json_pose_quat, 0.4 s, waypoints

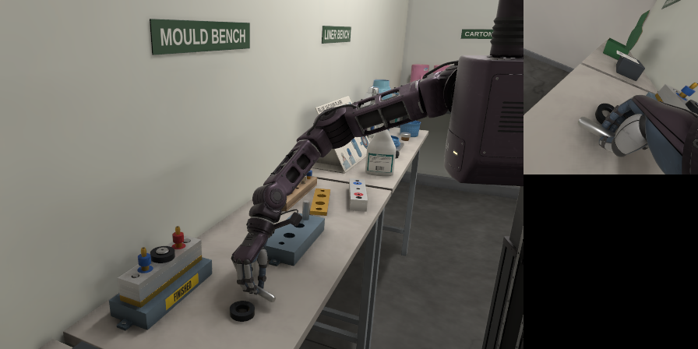R 498 55 32, -20 20 -96, 56 83 5, 10, tips 13 28 104, 20 51 105, 5 51 105, -8 33 50, -18 33 45. Base. Camera 365 852 559, 14 -94 -32, -99 -15 0
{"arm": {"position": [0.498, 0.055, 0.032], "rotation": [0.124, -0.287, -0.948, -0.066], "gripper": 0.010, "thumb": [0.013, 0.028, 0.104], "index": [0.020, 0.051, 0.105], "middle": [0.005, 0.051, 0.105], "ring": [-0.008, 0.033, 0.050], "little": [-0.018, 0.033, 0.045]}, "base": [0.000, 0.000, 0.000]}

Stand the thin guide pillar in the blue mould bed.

{"arm": {"position": [0.498, 0.055, 0.034], "gripper": 0.000, "thumb": [0.014, 0.045, 0.098], "index": [0.018, 0.043, 0.102], "middle": [0.004, 0.042, 0.101], "ring": [-0.009, 0.035, 0.048], "little": [-0.018, 0.034, 0.043]}}
